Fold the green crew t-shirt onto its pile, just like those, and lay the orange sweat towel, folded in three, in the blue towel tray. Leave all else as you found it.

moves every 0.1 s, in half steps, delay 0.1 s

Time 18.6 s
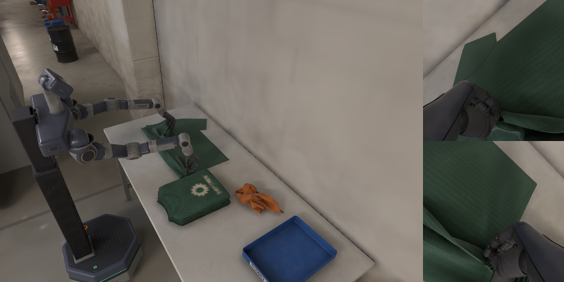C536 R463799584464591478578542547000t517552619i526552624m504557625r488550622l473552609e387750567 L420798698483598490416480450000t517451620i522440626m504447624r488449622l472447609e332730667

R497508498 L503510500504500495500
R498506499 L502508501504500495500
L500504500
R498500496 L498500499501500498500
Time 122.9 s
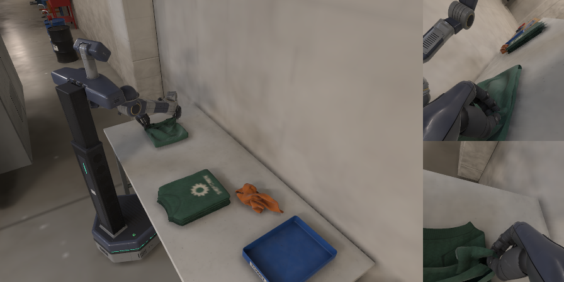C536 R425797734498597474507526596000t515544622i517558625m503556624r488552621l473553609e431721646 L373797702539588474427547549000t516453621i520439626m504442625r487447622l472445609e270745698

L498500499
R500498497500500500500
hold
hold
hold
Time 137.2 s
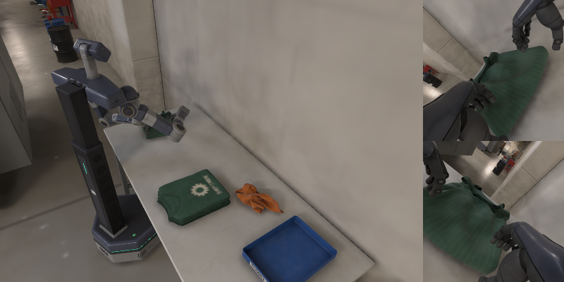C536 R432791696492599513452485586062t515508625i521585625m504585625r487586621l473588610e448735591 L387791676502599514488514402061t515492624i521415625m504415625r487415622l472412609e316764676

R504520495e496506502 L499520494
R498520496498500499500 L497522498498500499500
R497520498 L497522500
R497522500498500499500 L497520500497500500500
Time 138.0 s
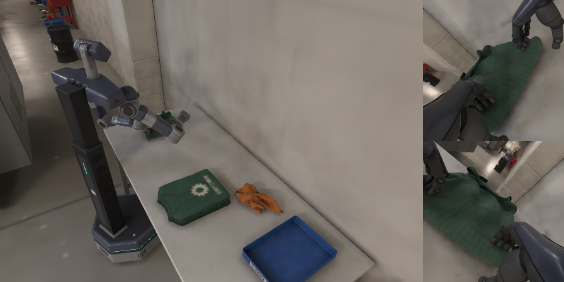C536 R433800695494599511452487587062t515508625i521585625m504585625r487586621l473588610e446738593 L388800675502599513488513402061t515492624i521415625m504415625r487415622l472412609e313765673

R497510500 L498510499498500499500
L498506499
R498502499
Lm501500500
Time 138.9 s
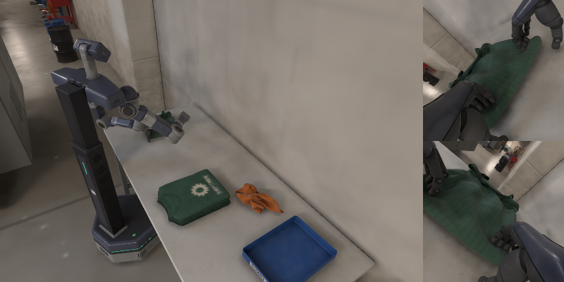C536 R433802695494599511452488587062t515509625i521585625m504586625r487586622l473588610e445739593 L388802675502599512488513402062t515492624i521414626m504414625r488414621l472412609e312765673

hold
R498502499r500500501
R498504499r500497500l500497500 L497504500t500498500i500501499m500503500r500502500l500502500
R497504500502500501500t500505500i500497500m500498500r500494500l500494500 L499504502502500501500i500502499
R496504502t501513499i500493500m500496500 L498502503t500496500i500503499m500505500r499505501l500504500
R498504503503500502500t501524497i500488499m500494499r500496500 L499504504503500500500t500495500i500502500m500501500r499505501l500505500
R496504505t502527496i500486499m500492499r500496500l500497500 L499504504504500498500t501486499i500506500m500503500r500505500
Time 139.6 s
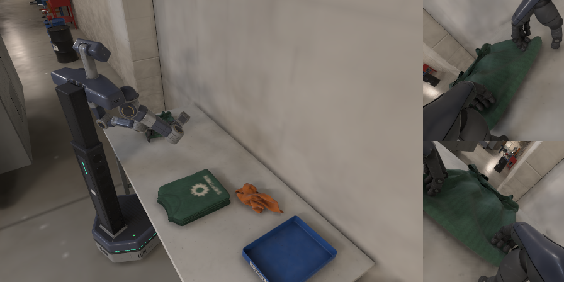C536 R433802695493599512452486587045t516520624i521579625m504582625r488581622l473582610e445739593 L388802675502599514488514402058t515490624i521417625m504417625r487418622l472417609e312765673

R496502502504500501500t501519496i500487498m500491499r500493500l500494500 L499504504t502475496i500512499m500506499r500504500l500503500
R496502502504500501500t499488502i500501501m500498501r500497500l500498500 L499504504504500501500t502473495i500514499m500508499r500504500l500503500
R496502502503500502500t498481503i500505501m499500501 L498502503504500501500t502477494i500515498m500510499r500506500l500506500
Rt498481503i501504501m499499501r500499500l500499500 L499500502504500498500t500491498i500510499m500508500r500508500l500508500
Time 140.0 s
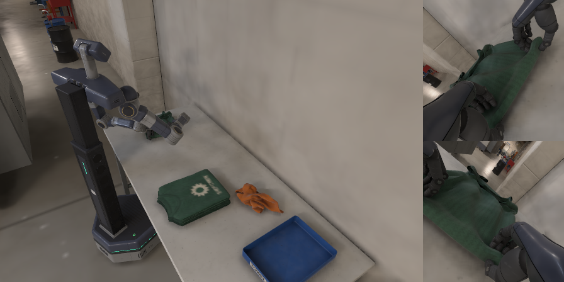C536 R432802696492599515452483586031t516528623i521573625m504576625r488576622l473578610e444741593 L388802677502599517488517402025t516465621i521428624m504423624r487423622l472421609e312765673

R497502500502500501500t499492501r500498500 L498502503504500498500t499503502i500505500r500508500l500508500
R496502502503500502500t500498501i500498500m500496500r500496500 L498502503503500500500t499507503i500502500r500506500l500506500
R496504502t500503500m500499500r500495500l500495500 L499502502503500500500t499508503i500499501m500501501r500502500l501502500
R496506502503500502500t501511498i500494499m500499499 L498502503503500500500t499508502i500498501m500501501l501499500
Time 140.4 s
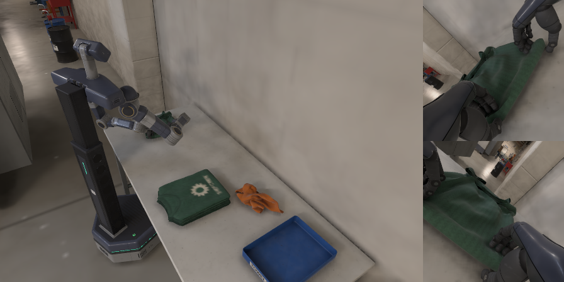C536 R432802697491598517453480586039t515519624i521573625m504574625r488573622l473576610e443742593 L388802677503598520488520403020t516467622i521433624m504429624r487431622l472430609e312765673

R495506503t502522495i500489498m500496499r500497500l500496500 L499502504503500500500t499509502i500497501m500501501r500498500
R495504503504500501500t502523494i500488498m500495499r500497500l500497500 L499502504503500500500t499505502i500500501m500502501r500501500l500501500
R496500505504500501500t502525491i499485496m501492498r500497500l500497500 L499502504503500500500t500498500i500501500m500499500r500504500l500504500
R496500502503500502500t502521492i499486496m501491498r500495500l500495500 L498502503504500501500t501489498i500506499m500501500
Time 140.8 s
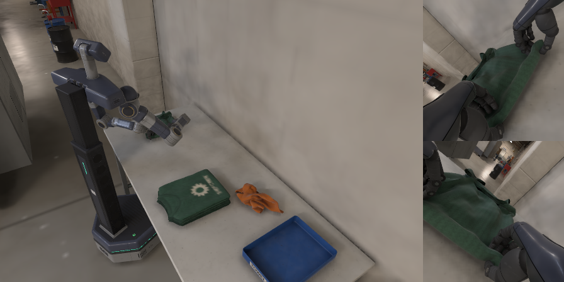C536 R431802698490598520453478585012t517540620i521565624m504569624r488569622l472571610e442743592 L388802678503598522488522403027t515474624i521432625m504431625r487431622l473429609e312765673

R496502502503500502500t501515494i499487496m500492498r500495500l500495500 L498504503504500501500t502478494i500511497m500504499r500504500l500504500
R498502503t501514494i500486496m500493499r500495500 L499502504504500498500t503472489i500515495m500507498
R498502503502500501500t501515494m500493499r500496500l500496500 L499502504504500498500t503475489i500515495m500507498r500503500l500502500
R496502502503500502500t501516492i500485495r500496500 L498502503503500500500t502480490i499515495m500507498r500503500l500503500
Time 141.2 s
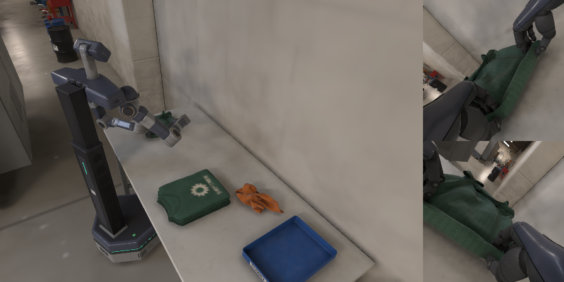C536 R431802699488597522453475585005t517544620i521563624m504564624r487564622l472565610e441744593 L388802680504597525488526404006t516457620i521437624m504435623r487436622l473434609e312765673

R496502502504500501500t501518492i499484495m500492498r500496500l500497500 L498502503503500500500e504498508
Rt501517492r500496500l500498500 L498502503503500500500t502480491i499516495m500506499r500503500l500503500e504498508
R496502502502500501500t501516493i499485495m500493498l500498500 Lt503481491e502498501
Rt501514494i500485495r500496499l500498500 Lt502483492r500503500l500502500
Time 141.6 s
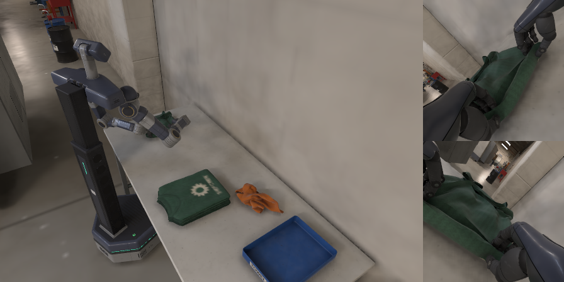C536 R431802699487596525453472584004t517544620i520563625m504563624r487561622l472562610e439745592 L388802680504596527488528405004t516456620i521437625m504437624r487438622l472437609e313764674

R497502500t500511495i500487496 Lt502485494i500515496r500503499l500502500
Rt501514494i500486495l500498500 Lt502483492i499516495m501506498r500503499
Rt501517492i499484495m500493498 Lt502481491i499517494r500503499
Rt501520491i499483494 Lt502478489i499518493m500507498r500503500l500501500
Rt502522489i499482493m501492497 Lt503477488i499519493m500507498
Rt502523489i500481493m501492497r500497500
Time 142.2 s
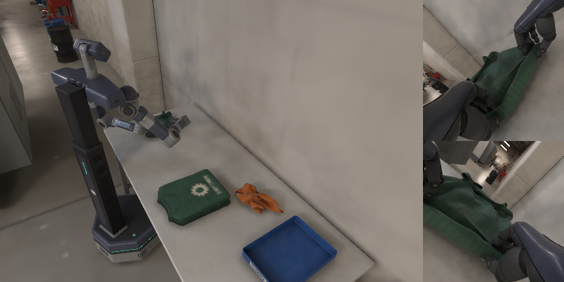C536 R431802700487596525453472584004t517543621i520562625m504562624r487559622l472559610e439745592 L388802680504596528488528405004t516457621i520437625m504438624r487440622l472440609e313764674

Rl500499500 Lt503476488i499520493m501507497r501503499l500501500
hold
Rt502523488i499480492m500491497r501497499 Lm500508497l500501500
Rl500499500 Ll500501500
Lt503476487i499521492
Rr500497499 Lr500503500
Ri499479492m501491496 Lm501508497
hold
R498502499t501524487
R498496499e506488502 L497496498t503475487
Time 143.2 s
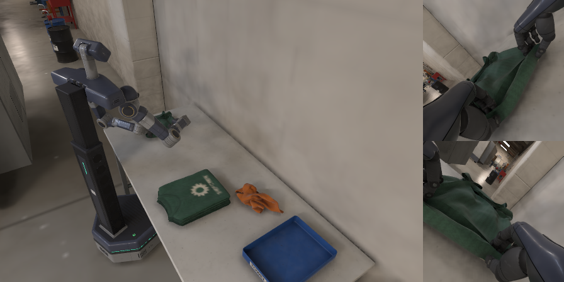C536 R431802700487596525453472584003t518543621i522562626m504561625r487558622l472558610e439745592 L388802680504596528488528405003t516457621i519437626m504439624r487442623l472442609e313764674

R498486499e506478502 L497486498e500484500
R498472499l501499500e502468501 L497472500l500501500e500470500
R497460500e500460503 L497460500m500508497r500502499e500460500
R497448500r500498500e502454501 L498450499i501522492e502456501
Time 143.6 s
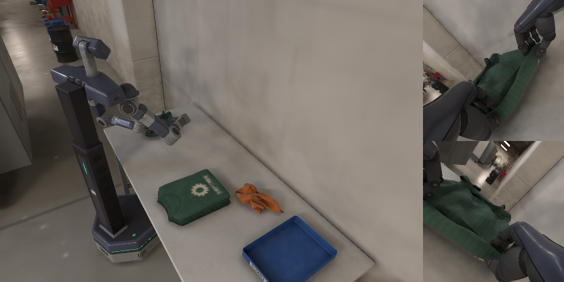C536 R431797700487596524453472584003t518543621i522562626m504560625r487557622l473557610e440739592 L388796680504596527488527405003t516457621i519437626m504439624r487443622l472442609e313759674

R497444498e503454500 L497446498e503456502
R498450499e503456500 L498450499e503458502
R498458499e500458503 L498458499t503474487m501509497e502460501
R497460500e500460503 L497460500r500502499l500501500e500460500
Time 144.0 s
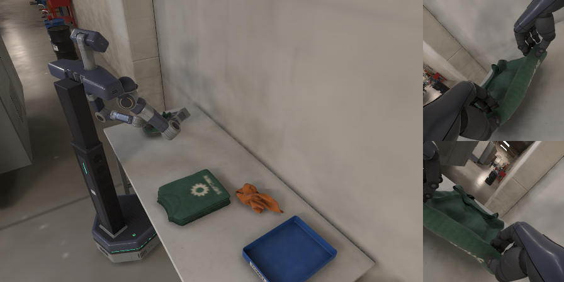C536 R431786700487596524453472584003t518543621i522562626m504560625r487557622l473557610e441729592 L388785680504596527488527405003t517457622i523438626m504439625r487443622l472443609e313749675

R498460499e500460503 L497462500t502473486e500460500
R498460499e500460503 L498460499i497522491m500509496r500503500e500460500
R498458499e500460503 L498458499e502460501
R498458499e500460503 L498458499e502460501
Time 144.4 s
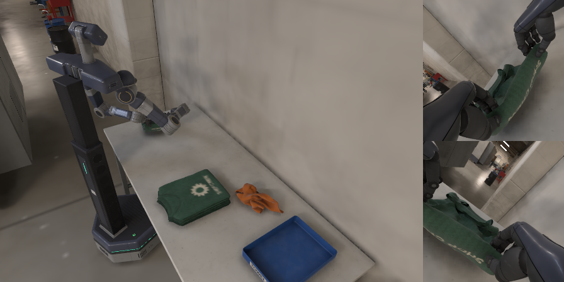C536 R431776700487596524453472584003t518544621i522562626m504560625r487556622l473557610e441720592 L388776680504596527488527405003t516457622i519438626m504440625r487445623l472444609e313740674

R497460500e500460503 L497460500e500460500
R497462500e499460502 L497462500m501509496e500460500
R497458498e499460502 L496460499e502460501
R497458498e499460502 L497460498e502460501
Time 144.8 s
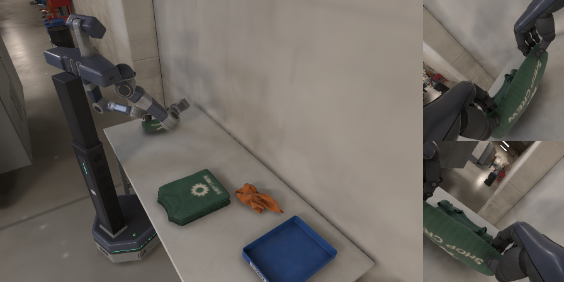C536 R431768700487596524453472584003t518544621i522562626m504560625r487556622l473557610e441711592 L388768680504596527488527405003t516457622i519438626m504440625r487445623l472444609e313732674

R498458499e500460503 L498460499e502460501
R497464500e499462504 L498464499e500460500
R497472500e496464505 L497472500e498460499
R496484499e496478505 L497486500e500474500
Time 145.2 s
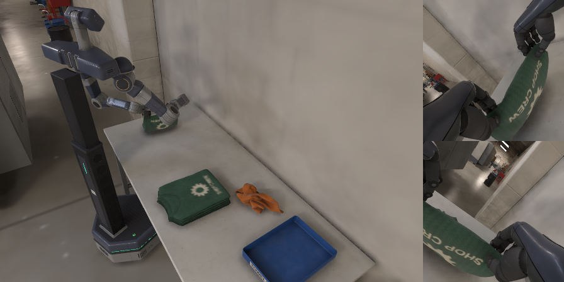C536 R431760700487596524453472584003t518544621i522562626m504560625r487556622l473557610e440703592 L389760680504596527488527405003t516457622i519438626m504440625r487445623l472444609e313723674

hold
hold
L498496499
hold
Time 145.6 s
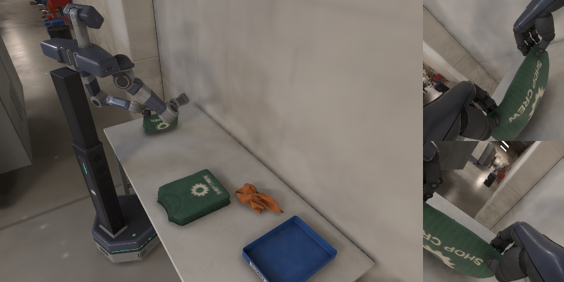C536 R431760700487596524453472584003t518544621i522562626m504560625r487556622l473557610e440702592 L389760680504596527488527405003t516457622i519438626m504440625r487445623l472444609e313722674

R498498499
hold
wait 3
R498488499500502500500 L496488502500502500500
R498476499500504500500 L495476503500504500500
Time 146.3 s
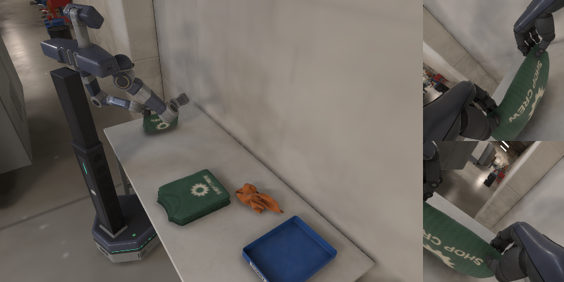C536 R431760700487596524454472584003t518544621i522562626m504560625r487556622l473557610e440702592 L389759680504596527487527405003t516457622i519438626m504440625r487445623l472444609e312722674

R497464498500506500500 L493466505500506500500
R497458498500508500500 L494460508500506500500
R498454499500508500500 L493454512500508500500
R498450499500508500500e520476490 L493452512502508501500
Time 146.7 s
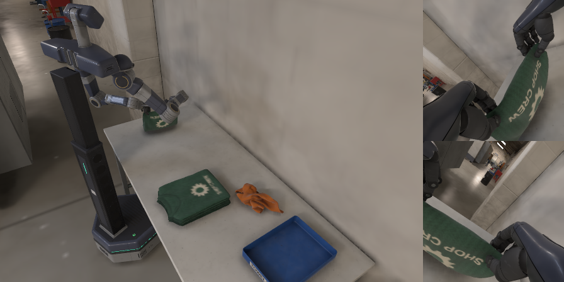C536 R431752699488596525458472586003t518544621i522562626m504560625r487556622l473557610e442699589 L388752682505596527483527405003t516457622i519438626m504440625r487445623l472444609e309722674

R498450499500510500500 L493452512503508500500
R497454498500510500500 L493454512501510498500
R497456498500510500500 L492456514500510500500e481506482
R500456497498510499500 L492458514500510500500
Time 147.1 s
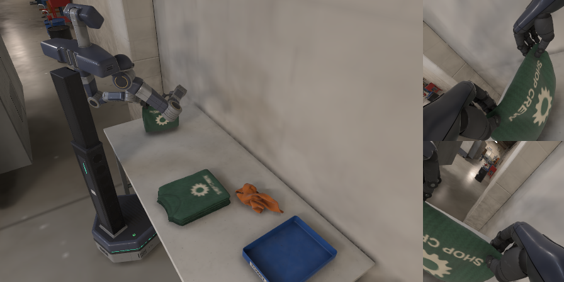C536 R431742699489596526464472589003t518543621i522562626m504560625r487556622l473557610e446695586 L387742685507596527476528407003t516457622i519438626m504440625r487445622l472444609e306723672

R498458496498510499500 L492460514500510500500
R497458498500512500500 L493460515500512500500
R497460498500516500500e513478493 L492460517500516500500
R497460495498518499500 L491460518499516502500
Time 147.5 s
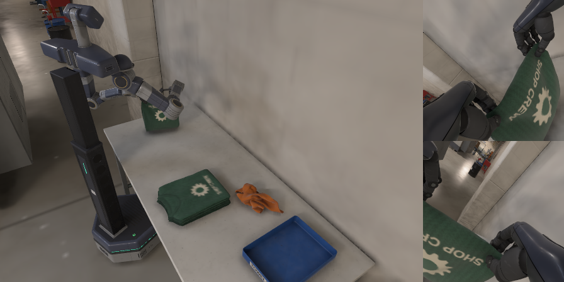C536 R431732699492596526474473593003t518543621i522562626m504560625r487557622l473557610e449690584 L386732689509596526466527410003t517457622i519438626m504440625r487445622l472444609e303723670

R495460491497518500500 L491460518499516502500
R493460489497518500500 L491462518497518500500
R493462489498518499500 L490464520497518500500
R493464489498516499500 L490464520500518500500
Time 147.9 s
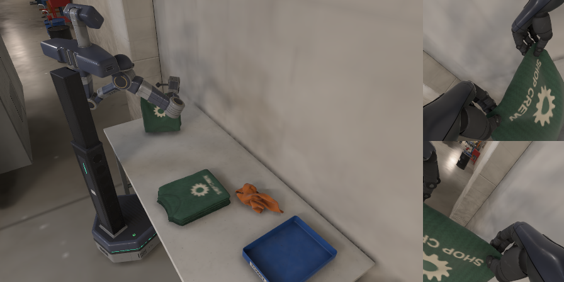C536 R431725697496597525485474596003t517543621i522562626m504560625r487557622l473557610e450688583 L385725692511597522456525414002t517457622i519438626m504441625r487445622l472444609e301723669

R493468489497516500500 L491468521500516500500
R493470489496518499500 L492472519497516500500e499496530
R490474490496518499500 L492474519497518500500e500494533
R489478491497516500500 L492478519497518500500e497494523
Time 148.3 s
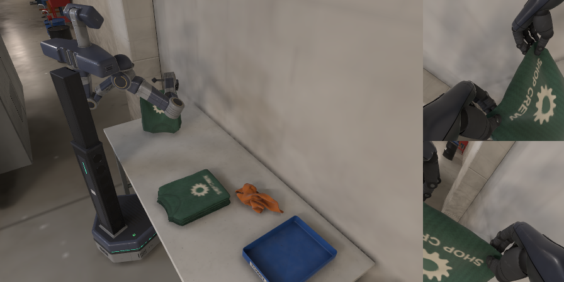C536 R430718694500597523500477597003t517543621i522562626m504560625r487557622l473557610e450689583 L383718697513597519443524421002t518456622i519438626m504441625r487446622l472444609e300723673

R489482491497516500500 L494482518499516502500e496494518
R490486490497518500500 L495486516499516502500e496494518
R490488490497518500500 L495488516498518503500e495494519
R489488491497516500500m500491497 L496488518498518503500
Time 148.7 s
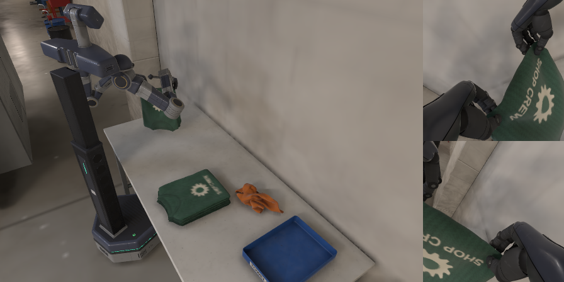C536 R428715693502598521513479597003t516543621i522562626m504560625r487557622l473557610e449691584 L383715701514598516433521429002t518456622i519438626m504441625r487446622l472444609e299722677

R489488491497516500500 L498488516499516502500
R489488491497518500500t503525487e502500517 L498488516499516502500t501474486
R489488491497518500500i498479492m500490496r500498499 L498490516499518502500
R489490491496516499500 L498490516499518502500
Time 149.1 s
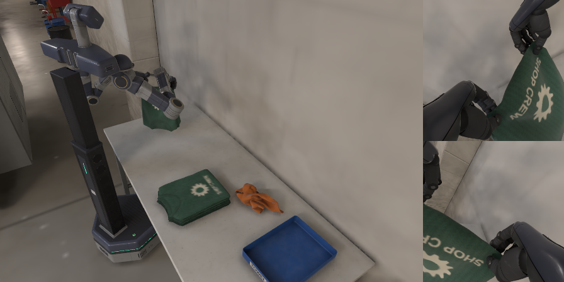C536 R427712691504598519525481595003t516543621i522561626m504560625r487557622l473557610e449691588 L383712705514598513424519438001t519456622i519438626m504441625r487446622l472444609e298720682

R487490490496516499500l500499500 L498490516499516502500l500501500
R487490490497518500500t503526487r501497499 L498492516498516503500
R487492490497518500500 L499492514498518503500
R487494490497518500500 L499492514499518502500
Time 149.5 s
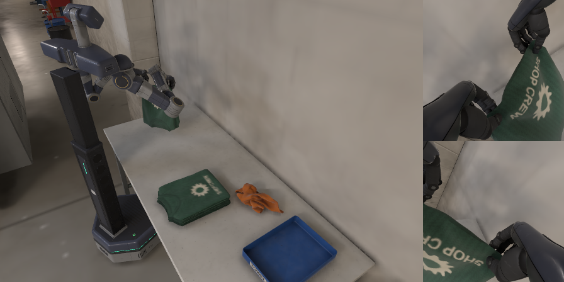C536 R425711689506599516536483592003t516543622i523561626m504560625r487556622l473556610e448692592 L383711708514599510417517447001t520456622i519438626m504441625r487446622l472444609e297718688

R486494489497516500500t504527486i497479491 L500494516499516502500
R487494487497516500500m501490495 L502494514499516502500
R489496489497516500500 L500496513499516502500
R487496490497514500500 L500496510499514502500
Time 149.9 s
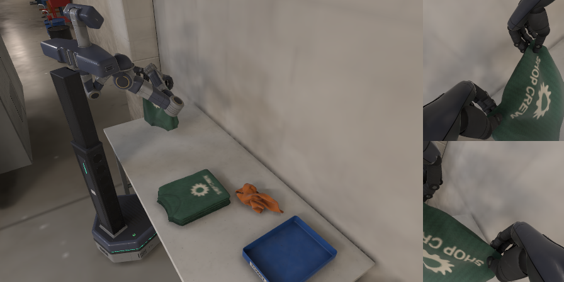C536 R422710687507599513548485587003t515543622i520561626m504560625r488555622l473556610e447694597 L383710712513599507410515458001t520455622i519438626m504442624r487446622l472445609e296715692

R491496493498512499500 L501498508499510502500
R492498494498508499500m500490496 L501498506499508502500
R495500496499504502500
L498498499
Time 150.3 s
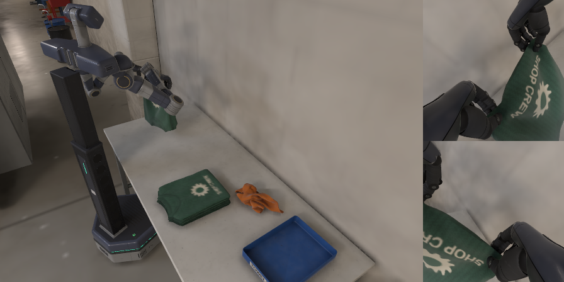C536 R421710686508599512554486583003t515543622i519561626m504560625r488555622l473556610e447694600 L384710714512599505407513465000t520455622i519438626m504442624r487446622l472445609e295714695

hold
R498498496t505527486
hold
Rl500499500
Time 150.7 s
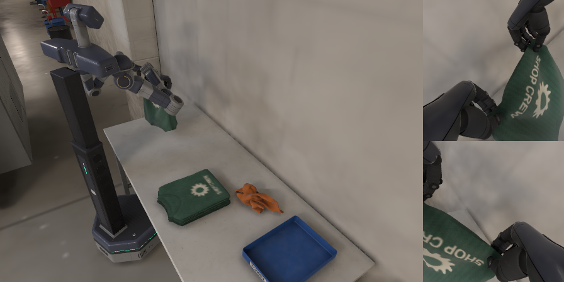C536 R421710686507599511554486583003t514543622i519561626m503560625r488555622l473556610e447694600 L384710714512599505407514465000t520455622i519438626m504442624r487446622l472445609e295714695

hold
hold
hold
hold
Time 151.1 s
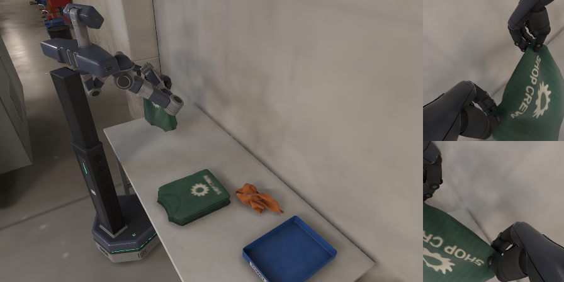C536 R421710686507599511554487583003t514543622i519561626m503560625r488555622l473555610e447694600 L384710714512599505407514465000t520455622i519438626m504442624r487446622l472445609e295714695

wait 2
B499499500
B496496498
B491492496
B486488495
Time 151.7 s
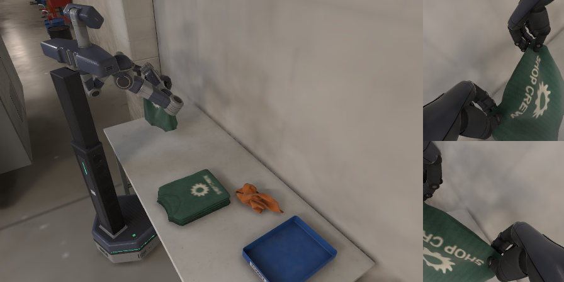C536 R421710682507599511555487582003t514543622i519561626m503560625r488555622l473555610e447694597 L385710711513599505407513465000t520455622i519438626m504442624r487446622l472445609e296714693

B481484494
B477480492
B472476490
B468473488
